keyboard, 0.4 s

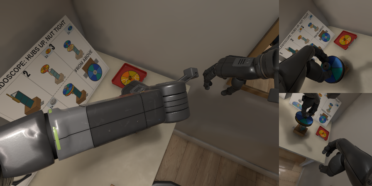R 234 449 267, 0 100 0, -83 0 56, 33, tips 15 23 124, 23 71 126, 6 70 125, -10 40 66, -22 39 60. L -4 485 232, 1 100 1, 69 0 -73, 26, tips 15 -26 124, 24 -68 125, 7 -67 125, -10 -40 66, -22 -39 59. Base. Camera 691, -1 87 49, 100 1 0

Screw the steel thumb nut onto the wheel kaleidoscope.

R> a1 x1 L> f1 w2 q45
